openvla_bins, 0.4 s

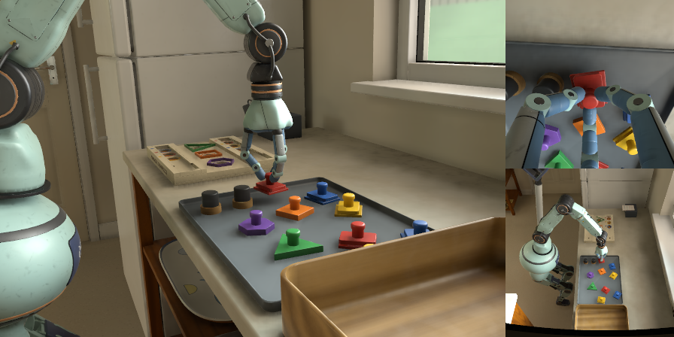R 34 9 971, 5 97 26, 100 -2 -9, 16, tips 0 -15 146, 13 8 146, -15 8 146. Base. Camera 321, -5 -96 -26

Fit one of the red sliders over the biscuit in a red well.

122 92 175 128 139 132 1 128 128 128 128 128 128 128 128 128 128 128 128
